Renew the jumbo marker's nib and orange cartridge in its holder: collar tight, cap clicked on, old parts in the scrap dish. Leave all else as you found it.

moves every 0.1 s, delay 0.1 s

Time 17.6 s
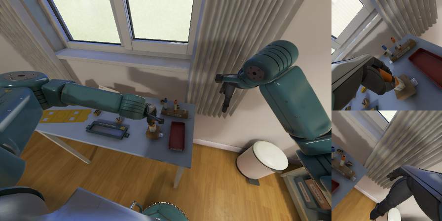C546 R557573340500600500529500596096t515488623i521606624m504606625e592565273 L480605338501600499496500400019t516471624i524437625m507436625e406545318

L500500500500455501500t502466485m499518491e544495514
L499500500500465501500e533486510
L499500500500480501500t503465484m500519491
hold
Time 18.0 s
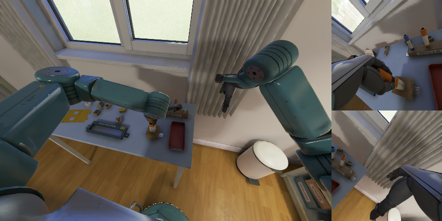C546 R557573340500600500529500596096t515488623i521606624m504606625e592565273 L480604338500600500558500418019t516471624i524437625m506436625e424543324

L499500499500499500500
hold
L500500500
Lt502472489i497515495m499515493e500496500
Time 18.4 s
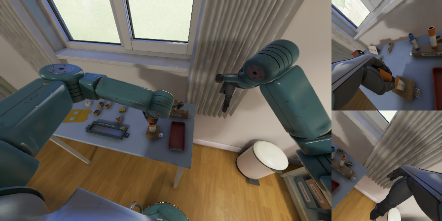C546 R557572340500600500529500596096t515488623i521606624m504606625e592565273 L480604337500600500563500422019t516471624i524437625m506436625e425543324

Lt500489497i499506498m500506498
L499500500500501500500t500501500i500499500m500499500e499493500
L499500500500502500500t500501500i500499500e498494500
L499500500500502500500t500501500i500498500m500498500e498496500
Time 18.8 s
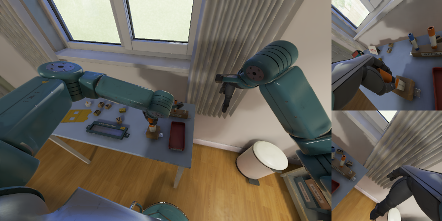C546 R557573340500600500529500596096t515488623i521606624m504606625e592565273 L480605338500600500562500421023t516474624i525436625m506434626e425541324

L499500500500502500500t500501500i500498500m500498500
L499500500500502500500t500504500i500495500m500495500
L500500500500502500500t499507500i499492500m500494500
L500500500500503500500i499494500
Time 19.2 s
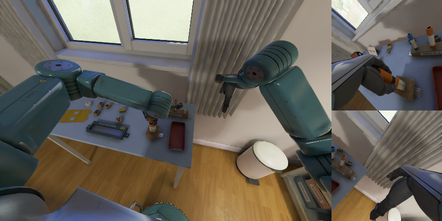C546 R557573340500600500529500596096t515488623i521606624m504606625e592565273 L480605338500600500560500420030t516476624i525432625m506431626e425540324

L500500500500512500500t499502500
L500500500500524500500
L500500500500537499500
L500500500499548499500e458490486
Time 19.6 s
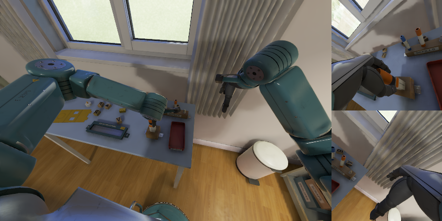C546 R557573340500600500529500596096t515488623i521606624m504606625e592565273 L480605338500600500531500405037t515480624i524427625m506427626e417539322

L500500500500553500500
L500500500500554500500e453490478
L500500500500554500500
L499500500499553499500
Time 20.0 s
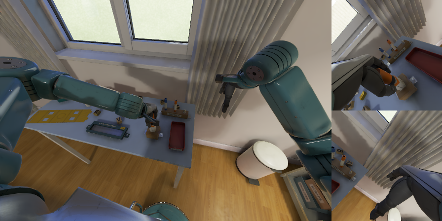C546 R557573340500600500529500596096t515488623i521606624m504606625e592565273 L480605338499600500464499407037t515480624i524427625m506427626e403535316

L499500500499547499500e477488484
L500499500500540499500
L501499501500535499500
L500500501500533499500
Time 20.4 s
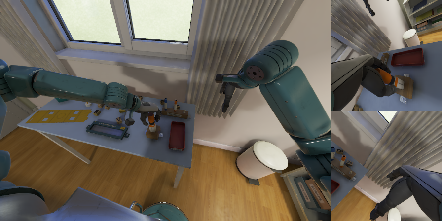C546 R557573340500600500529500596096t515488623i521606624m504606625e592565273 L480605337499600500414499448037t515480624i524427625m506427626e393531310

L500500502500531500500
L500500501500530500500e504509504
L500500500500532500500
L499500499500538500500
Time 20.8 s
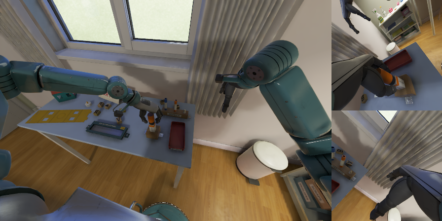C546 R557573340500600500529500596096t515488623i521606624m504606625e592565273 L479605338499600500400499497037t515480624i524427625m506427626e395532311

L501499499500543500500
L501500499500548500500
L501500500500552500500e537509520
L500500500500554500500
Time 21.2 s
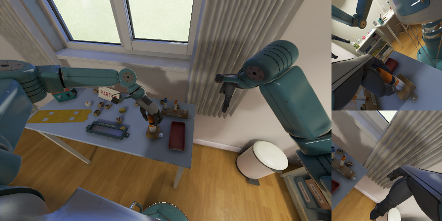C546 R557573340500600500529500596096t515488623i521606624m504606625e592565273 L479604338499600500415499552037t515480624i524427625m506427626e402537316

L500500500500554500500e547504518
L500501500500554500500
L500500500500554500500e546500511
L500501500501554501500
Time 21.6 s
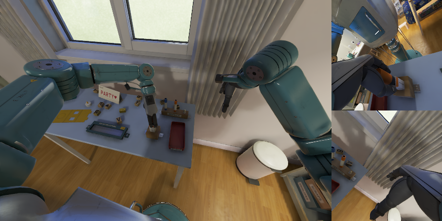C546 R557573340500600500529500596096t515488623i521606624m504606625e592565273 L480605338501600499477501597037t515480624i524427625m506427626e420539323

L500500501501554501500e539495505
L499500500501547501500
L499500500501536501500
L499500501501521501500
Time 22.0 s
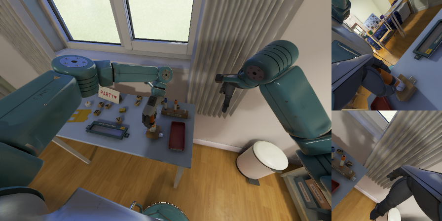C546 R557573340500600500529500596096t515488623i521606624m504606625e592565273 L480604337500600499547500589037t515480624i524427625m506427626e435538325

L500500501
hold
L500501500500500500500
hold
